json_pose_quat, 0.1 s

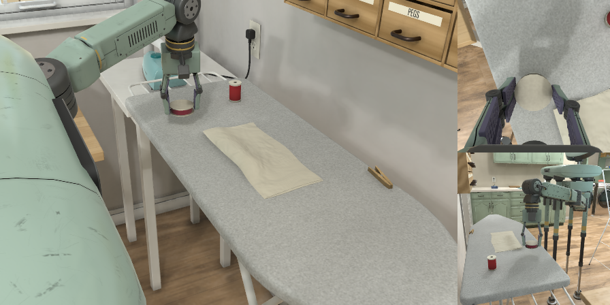R 707 -544 941, 17 -5 -98, -28 -96 0, 57. Camera -326 -158 1429, 78 -39 -49, -44 -90 1
{"arm": {"position": [0.707, -0.544, 0.941], "rotation": [0.013, 0.986, -0.142, 0.087], "gripper": 0.057}}

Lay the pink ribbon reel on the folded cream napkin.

{"arm": {"position": [0.666, -0.570, 0.947], "rotation": [0.013, 0.986, -0.142, 0.086], "gripper": 0.050}}
